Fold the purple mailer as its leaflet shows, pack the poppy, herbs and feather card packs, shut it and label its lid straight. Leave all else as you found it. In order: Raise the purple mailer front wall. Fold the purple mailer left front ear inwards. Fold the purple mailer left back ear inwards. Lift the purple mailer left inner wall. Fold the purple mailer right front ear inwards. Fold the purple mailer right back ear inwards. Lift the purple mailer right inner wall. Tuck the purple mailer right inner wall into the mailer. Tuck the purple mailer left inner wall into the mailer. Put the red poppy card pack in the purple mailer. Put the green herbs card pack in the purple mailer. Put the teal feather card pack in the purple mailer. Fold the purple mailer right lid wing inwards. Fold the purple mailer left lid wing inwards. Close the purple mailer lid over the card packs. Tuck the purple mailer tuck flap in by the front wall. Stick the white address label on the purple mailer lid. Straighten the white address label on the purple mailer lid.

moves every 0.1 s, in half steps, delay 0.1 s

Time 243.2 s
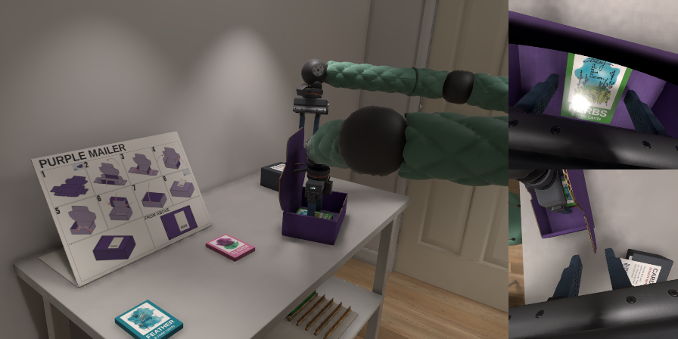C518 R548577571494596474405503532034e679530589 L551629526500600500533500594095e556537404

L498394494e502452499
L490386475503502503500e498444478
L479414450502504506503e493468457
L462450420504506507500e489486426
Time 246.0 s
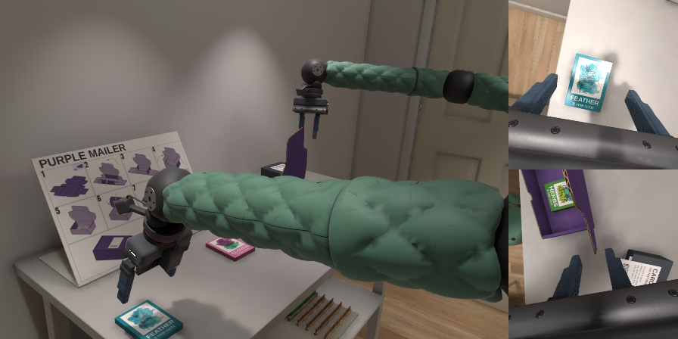C518 R548577571494596474405503532034e679530589 L456616406470593522559500581098e567536311

L503512500
hold
L504494499
hold
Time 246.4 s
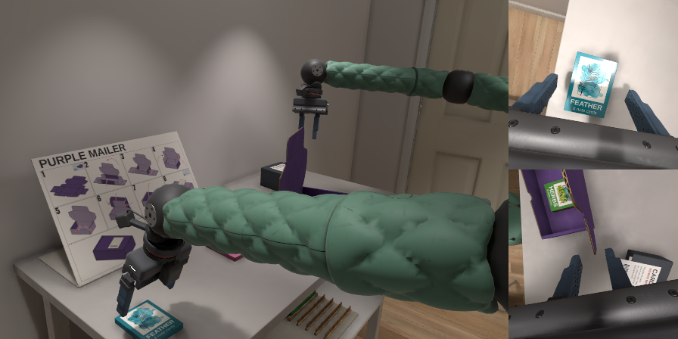C518 R548577570494596474405503532034e679530589 L456618405469593522559500581098e567536311

hold
L503496503
L505494503
L505494503
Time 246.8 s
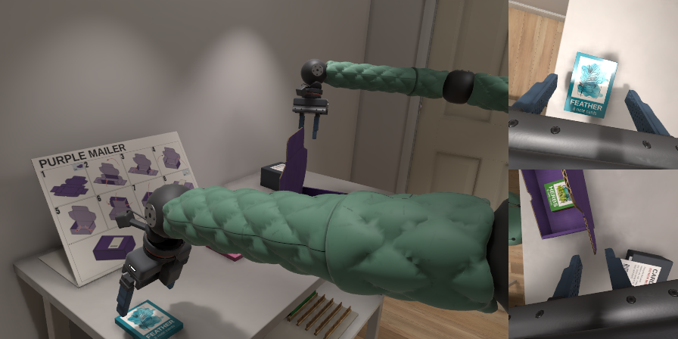C518 R547577571494596474405503532034e679530589 L456618406469593522559500581098e567536312

hold
hold
hold
L502528499
L503558497
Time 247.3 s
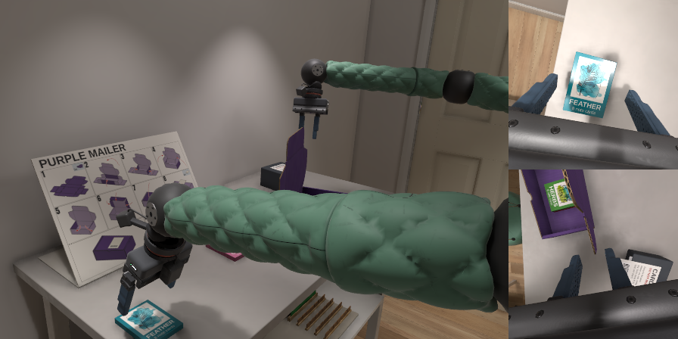C518 R547577571494596474405503532034e679530589 L456618406469593522559500581098e567537312

L503564497
L503550500502500499500e485524533
L504526502
hold
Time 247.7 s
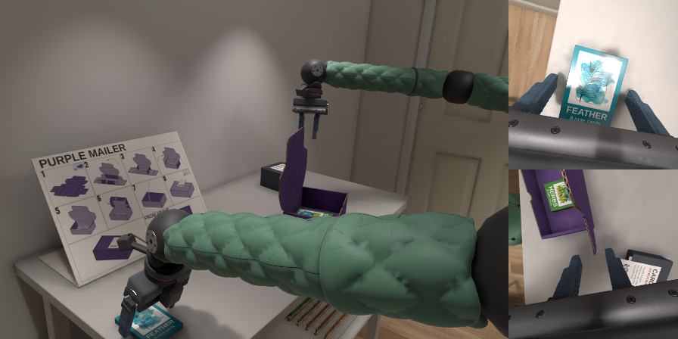C518 R547577570494596474405503532034e679530589 L456632406470593523559499581098e566541314

hold
L504494499498500501478
L503496500
hold
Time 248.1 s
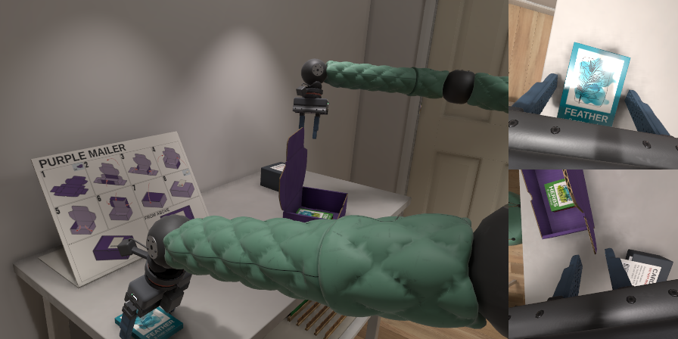C518 R548577571494596474405503532034e679530589 L456632406470593522559500581078e566541314

hold
hold
L503496500500500500497
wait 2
L503462500
L503424500
